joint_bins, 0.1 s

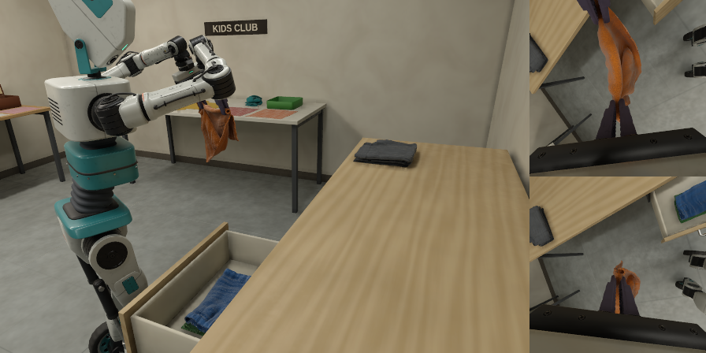R joints 105 26 -77 97 87 -102 -18, 504 -91 1156, 34 -1 -94, -94 3 -34, 8. L joints 109 27 -82 98 -90 98 -21, 505 89 1156, 34 0 -94, -94 3 -34, 8. Torso joints 402. Base. Camera -251 -1333 1436, 56 74 -36, 79 -61 -3

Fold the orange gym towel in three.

128 128 128 128 128 128 128 12 128 128 128 128 128 128 128 13 128 128 128 137
